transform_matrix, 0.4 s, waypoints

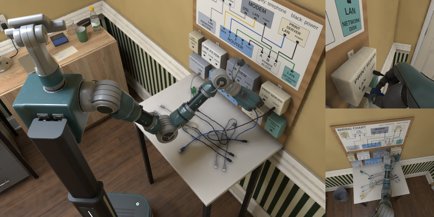R 241 -752 262, 34 -48 -81, -74 -67 9, 3, tips 18 34 124, 16 60 126, 7 45 63, -10 43 56, -22 42 51. Base. Camera -626 -485 1248, 64 11 -76, 8 -99 -8
matrix: 0.581 -0.741 0.337 0.241 -0.571 -0.666 -0.480 -0.752 0.580 0.087 -0.810 0.262; gripper: 0.003; thumb: 0.018 0.034 0.124; index: 0.016 0.060 0.126; middle: 0.007 0.045 0.063; ring: -0.010 0.043 0.056; little: -0.022 0.042 0.051
base: 0.000 0.000 0.000

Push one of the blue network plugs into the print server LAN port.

matrix: 0.583 -0.741 0.334 0.248 -0.567 -0.665 -0.485 -0.759 0.582 0.094 -0.808 0.262; gripper: 0.000; thumb: 0.018 0.044 0.121; index: 0.018 0.049 0.122; little: -0.021 0.041 0.051
